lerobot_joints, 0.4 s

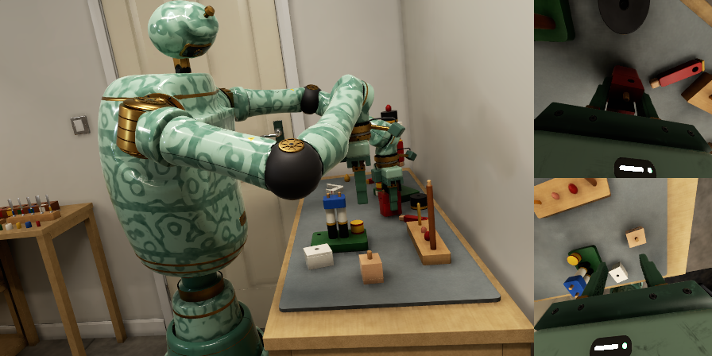R joints 78 27 -67 105 127 -137 126, 454 -100 991, 0 0 -100, -2 -100 0, 56. L joints 94 35 -114 78 114 -76 79, 546 240 845, 0 0 -100, 24 -97 0, 41. Torso joints 328. Base. Camera 425 -958 1255, -19 95 -23, 97 16 -15
{"right_j1.pos": 77.7, "right_j2.pos": 26.5, "right_j3.pos": -67.1, "right_j4.pos": 105.2, "right_j5.pos": 127.3, "right_j6.pos": -136.6, "right_j7.pos": 125.6, "right_grip.pos": 51, "left_j1.pos": 93.8, "left_j2.pos": 34.6, "left_j3.pos": -113.9, "left_j4.pos": 78.2, "left_j5.pos": 113.6, "left_j6.pos": -75.6, "left_j7.pos": 79.0, "left_grip.pos": 37, "t1.pos": 327.6, "forward.pos": 0.0, "left.pos": 0.0, "turn_left.pos": 0.0}

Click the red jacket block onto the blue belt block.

{"right_j1.pos": 77.6, "right_j2.pos": 26.5, "right_j3.pos": -67.0, "right_j4.pos": 105.2, "right_j5.pos": 127.3, "right_j6.pos": -136.6, "right_j7.pos": 125.5, "right_grip.pos": 51, "left_j1.pos": 103.2, "left_j2.pos": 36.5, "left_j3.pos": -113.7, "left_j4.pos": 92.3, "left_j5.pos": 117.5, "left_j6.pos": -82.4, "left_j7.pos": 88.5, "left_grip.pos": 1, "t1.pos": 327.8, "forward.pos": 0.1, "left.pos": 0.1, "turn_left.pos": 0.0}
